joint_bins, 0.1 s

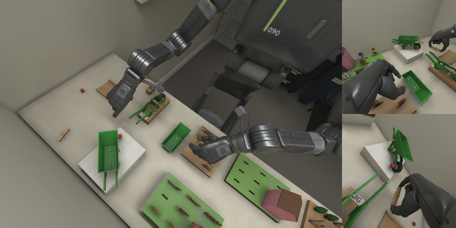R joints 0 24 9 109 13 -73 -6, 424 -410 874, 0 -26 -97, 100 -1 0, 36, tips 15 12 124, 15 82 125, 6 45 63, -10 42 57, -22 41 52. L joints 35 21 -58 101 42 -52 47, 406 -80 910, -23 -51 -83, -91 41 0, 13, tips 15 -27 124, 16 -67 126, 6 -43 75, -10 -40 66, -21 -39 60. Torso joints 394. Base. Camera 649 -136 1457, -47 -13 -87, -48 87 13

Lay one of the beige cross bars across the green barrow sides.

123 134 130 132 144 130 117 56 128 128 128 128 128 128 128 128 128 128 128 128 128 128 128 128 128 128 128 128 128 128 36 128 128 128 128 128 128 128 128 128 128 128 128 128 128 128 128 128 128 128
